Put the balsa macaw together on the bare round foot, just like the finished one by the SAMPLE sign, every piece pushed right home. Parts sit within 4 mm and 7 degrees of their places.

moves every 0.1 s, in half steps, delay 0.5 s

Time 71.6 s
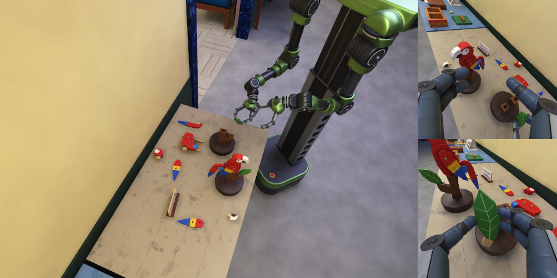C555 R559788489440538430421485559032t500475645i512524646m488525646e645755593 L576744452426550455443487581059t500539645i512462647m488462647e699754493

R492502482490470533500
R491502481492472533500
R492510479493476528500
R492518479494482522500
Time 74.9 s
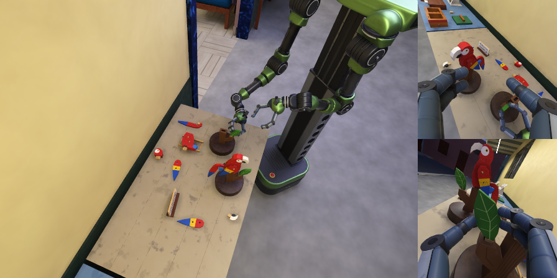C555 R554801476467500406419448528032t500475645i512524646m488525646e623754577 L576744452426550455443487581059t500539645i512462647m488462647e700754493

Rt500502500i500498500m500498500
Rt500499500i500501500m500501500
Rt500498500i500502500m500502500
Rt500497500i500503500m500503500
Rt500496500i500504500m500504500
Rt500494500i500506500m500505500
hold
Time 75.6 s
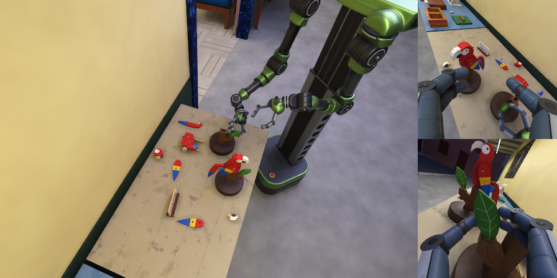C555 R554802476467500406419448528034t500474645i512525647m488526646e622754577 L576744452426550455443487581059t500539645i512462647m488462647e700754494

hold
hold
Ri500501500
R505498507
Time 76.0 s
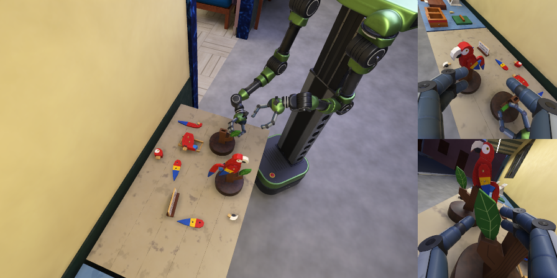C555 R554802476467500406419448528041t500470645i512528647m488529646e622754577 L576744452426550455443487581059t500539645i512462647m488462647e700754493

R507498516
R513500533
R518500548
R520498553
R518498548
R512498530
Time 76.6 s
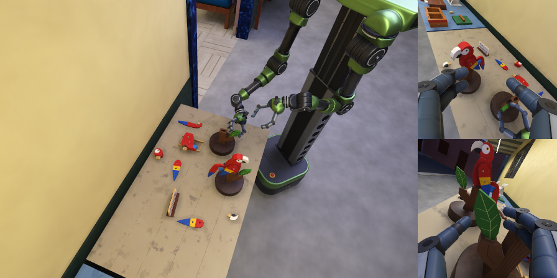C555 R554802477467500406419448528048t500467645i512532647m488532646e622754577 L576744452426550455443487581059t500539645i512462647m488462647e700754493

hold
hold
hold
hold
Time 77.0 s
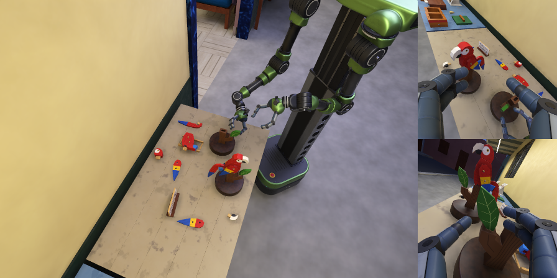C555 R556802483467500406419448528049t500467645i512533647m488532646e627755581 L576744452426550455443487581059t500539645i512462647m488462647e700754493

R495490504501498505500t500495500i500504500m500505500
R486478508503498511500t500487500i500513500m500513500
R471460511506498522500t500480500i500520500m500520500
R459446515509498528500t500478500i500522500m500522500
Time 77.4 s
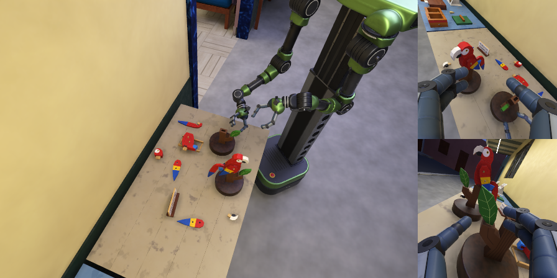C555 R558802487467500406419448528049t500467645i512533647m488532646e629755582 L576744452426550455443487581059t500539645i512462647m488462647e699754493

R448434518511498537500
R441428521513498540500
R438426522514498543500
R440428523514498543500
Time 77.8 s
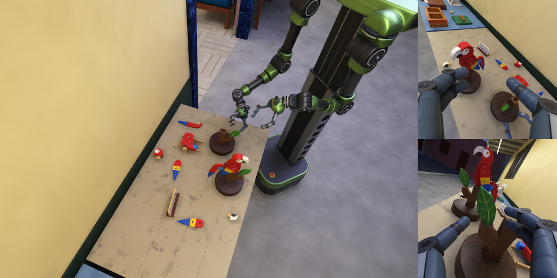C555 R557801487468500405420446527058t500461645i512537647m488537647e629755582 L576744452426550455443487581059t500539645i512462647m488462647e700754493

R440430523514498543500
R441434521513498540500
R439438520513498540500
R439442520513498540500
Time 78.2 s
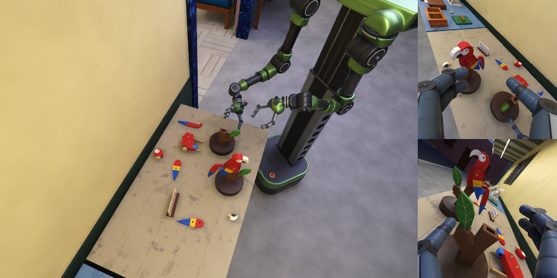C555 R548791490469499405432430523100t500440645i512558647m488558647e629755583 L576744452426550455443487581059t500539645i512462647m488462647e699754493

R438446522514498543500
R440450523514498543500
R440454523514498543500
R440458523514498543500
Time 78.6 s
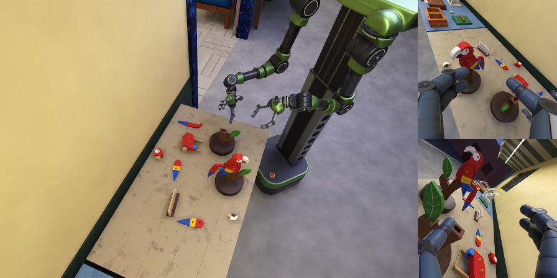C555 R538779494471500404452414515102t500440645i512559647m488559647e625755582 L576744452426550455443487581059t500539645i512462647m488462647e700754493

R438462522514498543500
R438466522515498541500
R438472522515498541500
R441476521515498541500
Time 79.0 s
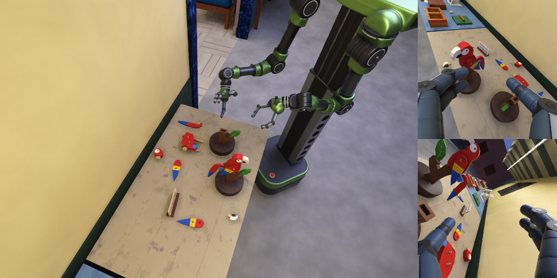C555 R527770497473500404475403507102t500440645i512559647m488559647e619754581 L576744452426550455443487581059t500539645i512462647m488462647e700754494

R441480521514498543500
R440482523514498543500
R440486523512498542500
R441488521513498540500
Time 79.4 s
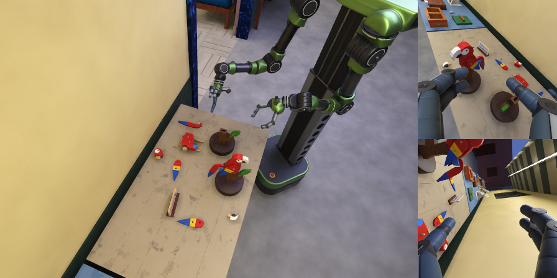C555 R516763501474502403500400498102t500440645i512559647m488559647e613752579 L576744452426550455443487581059t500539645i512462647m488462647e700754494

R444490520513498540500
R447490520513500538500
R459494515511500529500
R471496511508500521500
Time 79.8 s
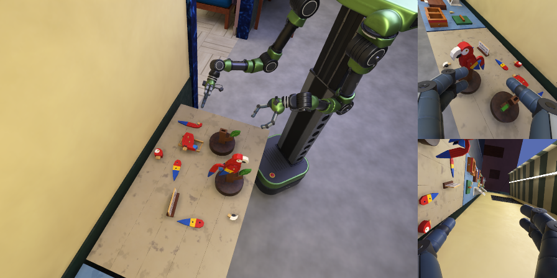C555 R505760505475504403525404490102t500440645i512559647m488559647e607750579 L576744452426550455443487581059t500539645i512462647m488462647e700754494

R487498506505500512500
R495498504
hold
R502498501
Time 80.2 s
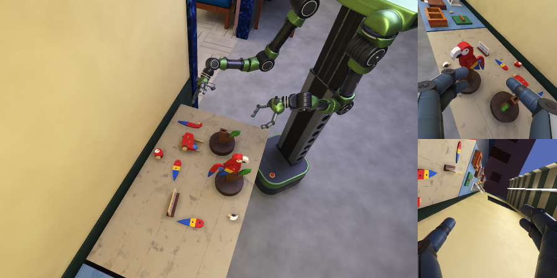C555 R495758508476505403548414484102t500440645i512559647m488559647e601748578 L576744452426550455443487581059t500539645i512462647m488462647e700754494

hold
L502500501
R503504499 L502504501
R503514499e498516499 L502514501e498516499
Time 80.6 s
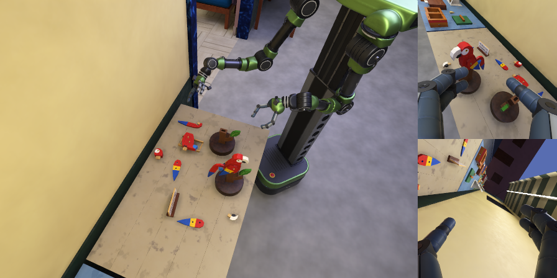C555 R491758509475506403556419481102t500440645i512559647m488559647e599747578 L576744452426550455443487581059t500539645i512462647m488462647e700754494

R503528499e498530499 L502528501e497532498
R502540501e498546499 L502542501e497546498
R502552501e498550499 L503552499e500550500
R502560501e500552500 L503560499e503552502
R502560501e500552500 L503562499e503552502
R502554501e500552500 L502556501e500552500
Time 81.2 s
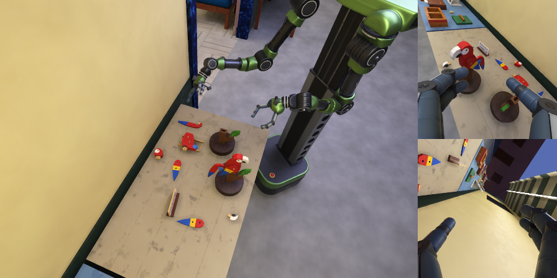C555 R491759509475506403556419481102t500440645i512559647m488559647e599747578 L576744452426550455443487581059t500539645i512462647m488462647e700754494

R502552501e498552499 L503552502e500552500
R503552499e498552499 L503552502e498552499
R503548499e498552499 L502550501e498554499
R503548499e500552500 L502550501e497554498
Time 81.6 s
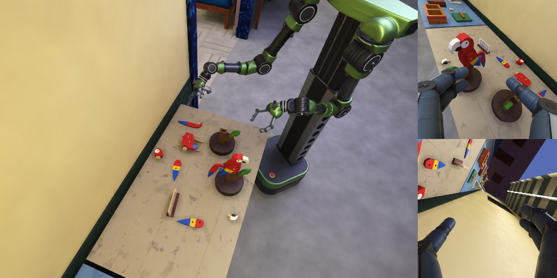C555 R491768509475506403556419481102t500440645i512559647m488559647e599756578 L576753452426550455443487581059t500539645i512462647m488462647e700762494

R503550502e500552500 L503550499e497554498
R502552501e500552500 L503552499e498554499
R502552501e498552499 L503552499e498554499
R502550501e498552499 L502550501e498554499
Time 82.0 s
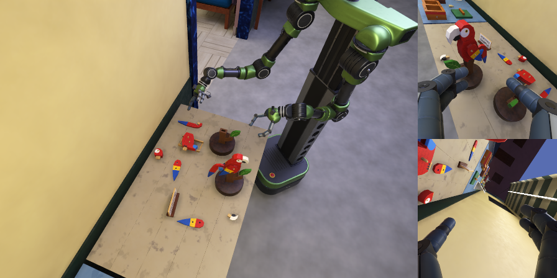C555 R491777509475506403556419481102t500440645i512559647m488559647e599765578 L576763452426550455443487581059t500539645i512462647m488462647e701771494

R503550499e498552499 L502552501e498552499
R503548499e500552500 L502548501e498552499
R503550499e500552500 L502550501e498552499
R502550501e498552499 L503550499e498552499
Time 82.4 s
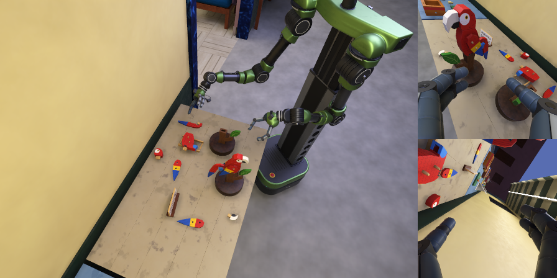C555 R491785509475506403556419481102t500440645i512559647m488559647e599774578 L576771452426550455443487581059t500539645i512462647m488462647e700780494

R502548501e498552499 L503550499e498552499
R502542501e498552499 L503542499e495554497
R502530501e498546499 L502532501e493548496
R502516501 Le493532496
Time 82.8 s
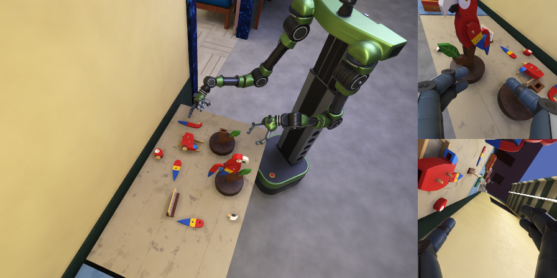C555 R491795509475506403556419481102t500440645i512559647m488559647e599783578 L576781452426550455443487581059t500539645i512462647m488462647e700789494

hold
hold
hold
R501502498503498502500
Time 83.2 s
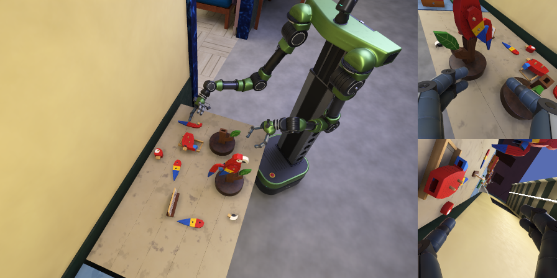C555 R491804509475506403556419481102t500440645i512559647m488559647e599792578 L576790452426550455443487581059t500539645i512462647m488462647e700798494

R500504496509494505500
R497506489516490509500
R495508485521484515500
R491508481527482518500
R489508480530478520500
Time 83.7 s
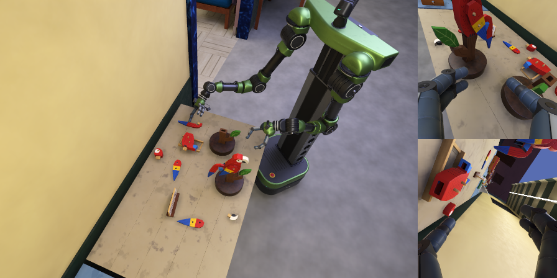C555 R491806509475506403556419481102t500440645i512559647m488559647e599795578 L576792452426550455443487581059t500539645i512462647m488462647e699802493

R489510480533478519500
R491510481535478520500
R491510481535478520500
R492510479533478519500
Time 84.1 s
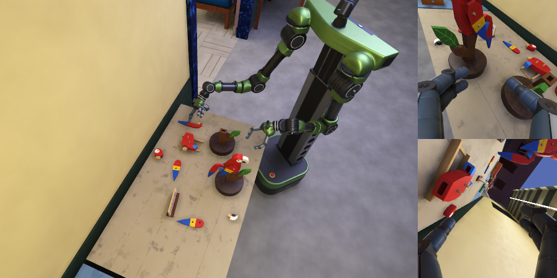C555 R490807508478511403559422478102t500440645i512559647m488559647e596794577 L576792452426550455443487581059t500539645i512462647m488462647e699802493

R490508478533478519500
R490510478533480519500
R490510478532480521500
R490508478532478521500
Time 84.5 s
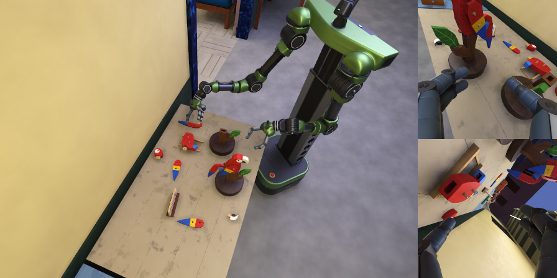C555 R488810505490528405572436473102t500440645i512559647m488559647e590790575 L576792452426550455443487581059t500539645i512462647m488462647e699802493

R492510479533478519500
R492508479535478520500
R492510479535480520500
R492510479532478521500
